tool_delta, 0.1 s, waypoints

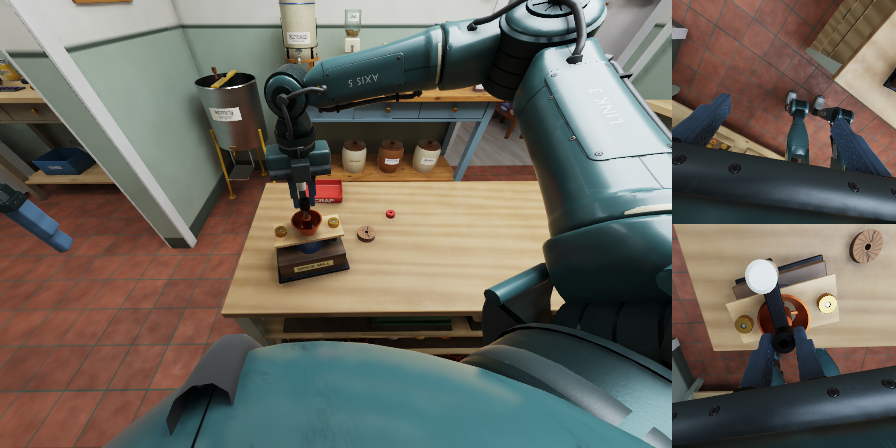R -68 310 372, 0 100 0, 98 0 20, 23. L -421 228 167, 0 100 0, 92 0 39, 110. Base. Head -23 46. Camera 528, 0 72 70, 100 0 0

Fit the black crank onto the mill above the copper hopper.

R500500525500499499490 B501500501 E504499
